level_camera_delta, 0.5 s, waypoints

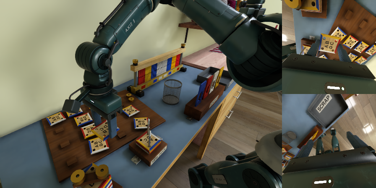R 517 138 782, 0 100 0, 96 0 29, 110. L -101 314 310, -1 100 0, -77 -1 64, 58. Base. Camera 439, 1 53 84, 100 -2 0

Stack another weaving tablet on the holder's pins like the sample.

R500500500 L591479486500504499491 B500500500
